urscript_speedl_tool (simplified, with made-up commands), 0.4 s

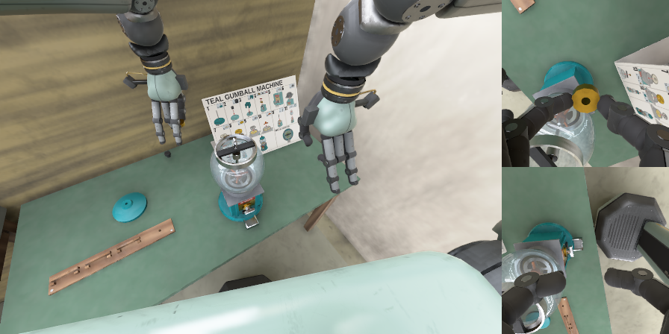R 143 319 283, 0 100 0, 40 1 -92, 33, tips 0 -26 129, 23 98 133, 0 24 131, -23 100 132. L -206 351 434, 1 100 0, 9 0 100, 21, tips 0 20 144, 23 -79 145, 0 -18 146, -23 -79 145. Base. Camera 726, 0 80 60, 100 0 0

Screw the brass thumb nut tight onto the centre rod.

right: speedl(in_tool([0.000, 0.000, 0.000, 0.00, 0.00, 0.00]), a=5)
right: rq_move(189)
right: set_thumb([0.000, 0.000, 0.000])
right: set_index([0.000, 0.000, 0.000])
right: set_middle([0.000, 0.000, 0.000])
right: set_ring([0.000, 0.000, 0.000])
left: speedl(in_tool([-0.177, -0.052, -0.103, 0.01, 0.02, 0.64]), a=5)
left: rq_move(243)
left: set_thumb([0.000, 0.000, 0.000])
left: set_index([0.000, 0.000, 0.000])
left: set_middle([0.000, 0.000, 0.000])
left: set_ring([0.000, 0.000, 0.000])
set_base([0.000, 0.000, 0.000])
